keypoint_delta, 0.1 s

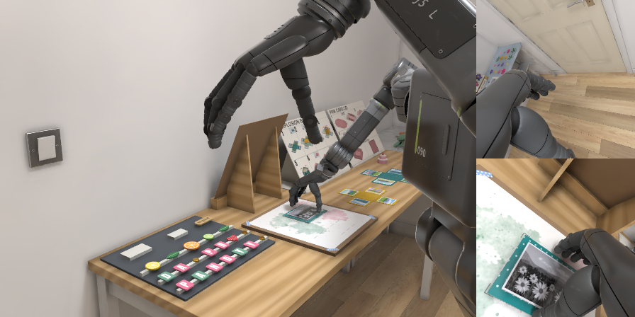R 232 565 1434, 0 100 0, -80 0 61, 87, tips 15 -4 124, 20 97 125, 5 98 125, -12 98 121, -27 97 106. L 33 113 517, 0 100 0, 100 0 5, 96, tips 15 12 123, 21 -106 124, 4 -106 125, -13 -107 122, -28 -104 102. Base. Camera 609, 0 27 96, 100 0 0

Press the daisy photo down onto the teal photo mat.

R500500500503500497496500503t500500500i500500500m500500500r500500500l500501499 L500500500 B500500500
